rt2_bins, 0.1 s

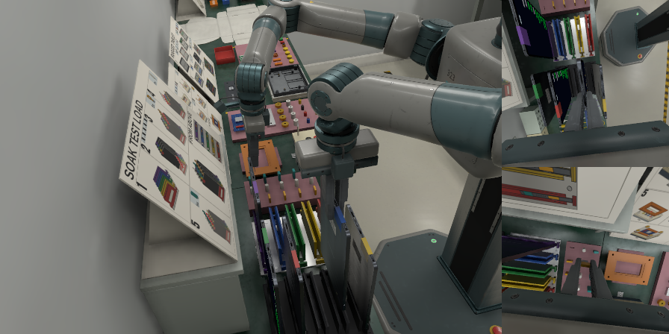R 618 -170 154, 8 -1 -100, -6 -100 0, 20. L 524 220 315, -1 0 -100, -100 5 1, 7. Camera 720 712 893, -8 -75 -65, -97 20 -11

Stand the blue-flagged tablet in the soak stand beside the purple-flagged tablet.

0 128 128 128 128 128 128 254 134 105 129 128 128 128 254
